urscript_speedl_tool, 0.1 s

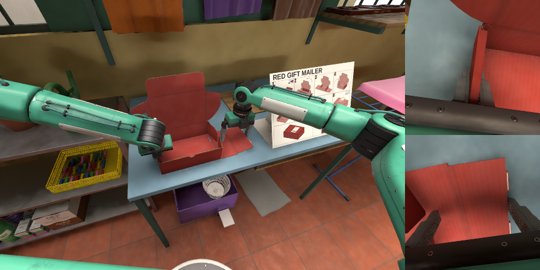R 141 497 505, -7 100 -4, 95 7 29, 107. L -178 499 419, -16 88 45, 96 2 29, 10. Base. Head 4 44. Camera 521, 0 70 72, 100 0 0

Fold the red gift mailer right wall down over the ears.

speedl(in_tool([0.003, -0.019, -0.059, 0.00, 0.00, 0.00]), a=5) # right
rq_move(12) # right
speedl(in_tool([0.000, 0.000, 0.000, 0.00, 0.00, 0.00]), a=5) # left
rq_move(236) # left
set_base([0.000, 0.000, 0.00])
set_head([0.00, 0.00])
